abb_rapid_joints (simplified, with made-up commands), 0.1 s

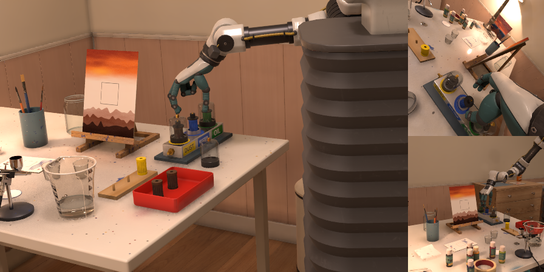R joints -5 39 92 34 -50 8, 425 -457 846, 0 0 -100, 100 -8 0, 59, tips 15 10 124, 24 84 125, 6 84 125, -10 40 64, -21 39 58. Torso joints 446. Base. Camera 205 1306 1338, 10 -95 -31, -99 -9 -6
MoveAbsJ [-5.2,38.7,92.5,33.6,-50.1,7.8], v10, fine, tool0;
g_MoveTo 58.5;
Set_thumb [14.9,10.2,124.5];
Set_index [24.0,83.8,125.4];
Set_middle [6.5,83.8,125.2];
Set_ring [-9.9,40.1,64.3];
Set_little [-21.3,39.3,58.2];
Set_torso [446.4];
Set_base [0.0,0.0,0.0];

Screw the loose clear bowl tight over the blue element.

MoveAbsJ [-6.8,43.1,96.7,40.9,-51.2,2.6], v300, fine, tool0;
g_MoveTo 60.9;
Set_thumb [15.2,9.0,124.3];
Set_index [23.8,85.6,125.2];
Set_middle [6.5,84.8,125.2];
Set_ring [-9.9,40.1,66.3];
Set_little [-20.9,39.6,58.3];
